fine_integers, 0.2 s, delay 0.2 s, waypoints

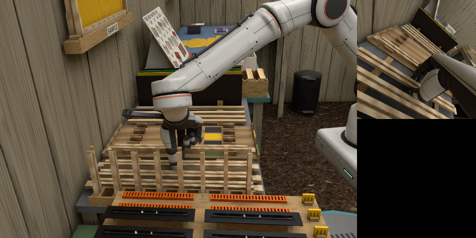R 673 27 22, 0 1 -100, -19 -98 -1, 22, tips 21 40 176, 34 82 178, 9 83 178, -14 57 88, -30 57 79. Base. Camera 703 847 537, -5 -91 -42, -100 8 -5
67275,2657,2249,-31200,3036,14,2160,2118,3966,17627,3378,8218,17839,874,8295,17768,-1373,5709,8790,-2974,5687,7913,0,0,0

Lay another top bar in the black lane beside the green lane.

67160,1979,4729,-31266,3038,59,687,2326,5967,17076,3236,7197,17466,821,7468,17419,-1366,5802,8253,-2959,5815,7499,-42,-23,0
